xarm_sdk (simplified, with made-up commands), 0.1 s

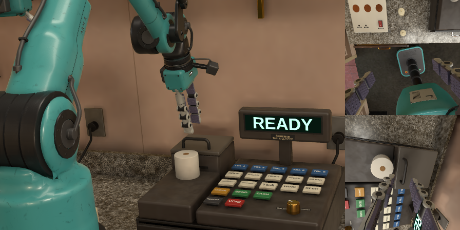R 709 -269 293, 28 -7 -96, 92 -27 29, 34. L 493 59 495, 0 0 -100, 0 -100 0, 116. Camera -637 -530 701, 94 21 -27, 20 -98 -8
right.set_servo_cartesian([708.8, -268.9, 293.3, 163.3, -0.6, 73.7])
right.set_gripper_position(251)
left.set_servo_cartesian([492.5, 58.9, 495.3, -179.9, 0.1, 0.0])
left.set_gripper_position(850)

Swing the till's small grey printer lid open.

right.set_servo_cartesian([726.2, -270.5, 255.4, 162.1, 0.0, 78.2])
left.set_servo_cartesian([491.8, 58.7, 495.5, -180.0, 0.1, 0.0])
